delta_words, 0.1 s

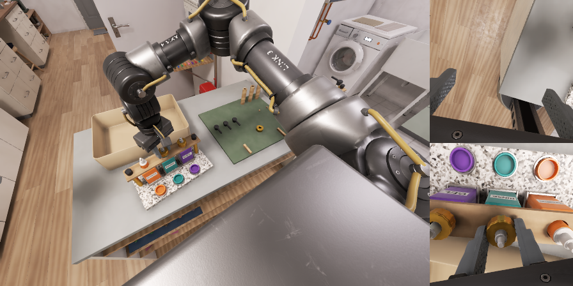R -186 463 315, 0 100 0, -57 0 -82, 33. L -560 337 117, 0 100 0, 83 0 56, 110. Base. Head -34 53. Camera 605, 0 80 60, 100 0 0

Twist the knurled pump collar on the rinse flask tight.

R right 0 tipaway 0 open 15 L right 0 B500500500
